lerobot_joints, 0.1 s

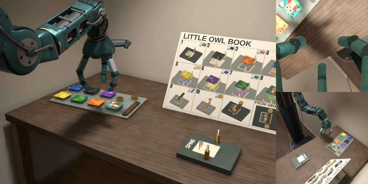R joints 10 35 72 13 -69 160, 623 -72 1000, 1 0 -100, -99 -16 -1, 66, tips 0 -41 153, 36 21 153, -36 21 153. Torso joints 811. Base. Camera -153 -430 1330, 88 27 -39, 30 -96 2
{"j1.pos": 9.8, "j2.pos": 34.8, "j3.pos": 72.2, "j4.pos": 13.1, "j5.pos": -68.8, "j6.pos": 160.5, "grip.pos": 45, "thumb_x.pos": 0.0, "thumb_y.pos": -41.4, "thumb_z.pos": 152.6, "index_x.pos": 35.8, "index_y.pos": 20.7, "index_z.pos": 152.8, "middle_x.pos": -35.8, "middle_y.pos": 20.7, "middle_z.pos": 152.8, "t1.pos": 811.0, "forward.pos": 0.0, "left.pos": 0.0, "turn_left.pos": 0.0}

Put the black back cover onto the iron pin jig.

{"j1.pos": 9.6, "j2.pos": 35.0, "j3.pos": 71.9, "j4.pos": 12.9, "j5.pos": -68.8, "j6.pos": 160.7, "grip.pos": 45, "thumb_x.pos": 0.0, "thumb_y.pos": -41.5, "thumb_z.pos": 152.9, "index_x.pos": 36.2, "index_y.pos": 20.6, "index_z.pos": 152.9, "middle_x.pos": -36.2, "middle_y.pos": 20.6, "middle_z.pos": 152.8, "t1.pos": 810.9, "forward.pos": 48.3, "left.pos": 0.9, "turn_left.pos": 2.3}
